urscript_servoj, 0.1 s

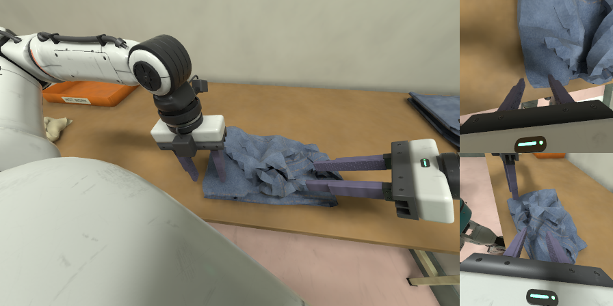R joints 85 50 -79 116 113 -53 -30, 404 -4 897, 0 77 -64, 100 0 -1, 52. L joints 117 71 -100 144 106 -84 100, 284 217 852, 7 -13 -99, 46 -88 14, 63. Torso joints 217. Base. Head 35 48. Camera 135 45 1184, 55 38 -74, 57 -82 0
servoj([1.4762, 0.8669, -1.3823, 2.0242, 1.9737, -0.9181, -0.5316]) # right
rq_move(152) # right
servoj([2.0363, 1.2464, -1.7466, 2.5123, 1.8483, -1.4683, 1.7443]) # left
rq_move(129) # left
set_torso([0.217])
set_base([0.000, 0.000, 0.0000])
set_head([0.6113, 0.8368])

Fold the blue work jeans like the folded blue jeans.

servoj([1.4741, 0.8563, -1.3869, 2.0228, 1.9629, -0.9110, -0.5232]) # right
servoj([2.0278, 1.2403, -1.7519, 2.4997, 1.8486, -1.4694, 1.7368]) # left
set_base([0.000, 0.000, 0.0005])
